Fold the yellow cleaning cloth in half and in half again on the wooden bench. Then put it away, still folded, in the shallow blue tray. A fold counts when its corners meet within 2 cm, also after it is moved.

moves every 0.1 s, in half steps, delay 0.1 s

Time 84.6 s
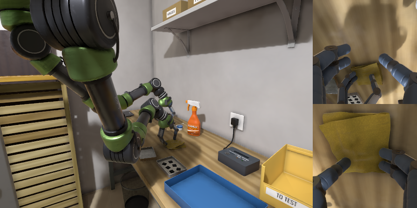C513 R516602475518598509411520459044t500469645i512530646m488530647e471563379 L512584510500599486599502510044t500531645i512470646m488470647e430546460

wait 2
R502500499500502500500
R504500499500504500500
R504500499500506500500
R504500499500506500500
R504500499500506500500
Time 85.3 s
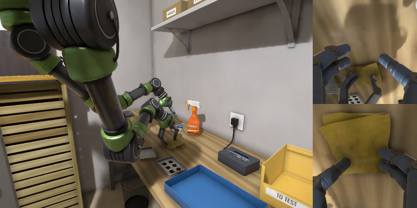C513 R516602475518598508410519460044t500469645i512530646m488530647e471562380 L512584510500599486599502510044t500531645i512470646m488470647e430546460

R504498499500506500500
R504498499500508500500
R504498499
hold
R502498499501502498500
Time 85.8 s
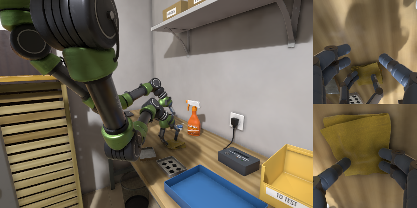C513 R517602475518598507409519464044t500469645i512530646m488530647e472562381 L512584510500599486599502510044t500531645i512470646m488470647e430546460

hold
hold
hold
R499490498 L504502493
R501480498 L510508488
